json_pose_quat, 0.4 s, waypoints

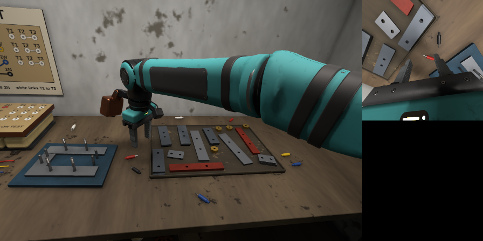R 568 573 88, 0 0 -100, -92 40 0, 56. Camera 53 405 465, 87 6 -48, 11 -99 7
{"arm": {"position": [0.568, 0.573, 0.088], "rotation": [0.001, -0.549, 0.836, -0.001], "gripper": 0.056}}

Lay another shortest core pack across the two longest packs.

{"arm": {"position": [0.598, 0.465, 0.070], "rotation": [-0.001, -0.687, 0.727, -0.001]}}
